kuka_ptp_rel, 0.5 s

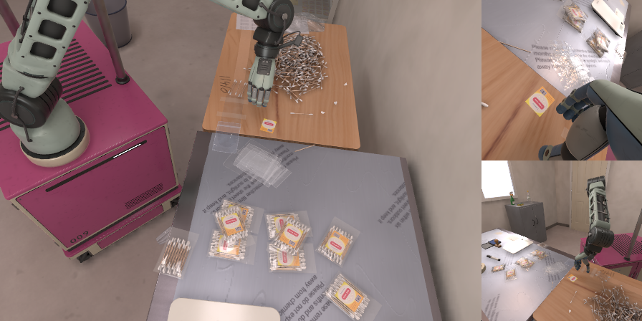R joints -47 31 21 92 -34 73 128, 612 460 75, -15 17 -97, 65 -72 -23, 45, tips 13 11 104, 18 68 106, 3 69 105, -10 69 102, -23 70 92. Camera 1089 -40 703, -43 39 -81, 61 79 5

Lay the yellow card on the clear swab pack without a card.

PTP_REL {A1 -1.18, A2 2.37, A3 -0.75, A4 -1.12, A5 -1.18, A6 -0.77, A7 1.32}
GRIP(45.3)
